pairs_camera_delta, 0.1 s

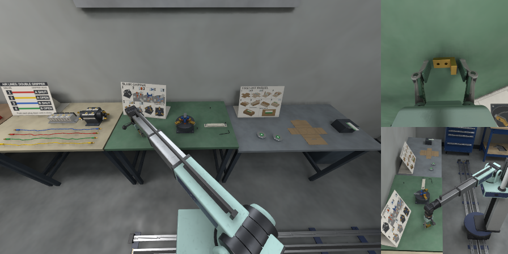R -409 48 1052, 0 68 73, -61 -58 54, 63. Base. Head -1 47. Camera 821, 0 -68 -73

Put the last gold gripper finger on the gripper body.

position x=+0 y=+3 z=+3 | base forward=+0 left=+0 turn_left=+0.0 | head pan=+0.1 tilt=-0.1
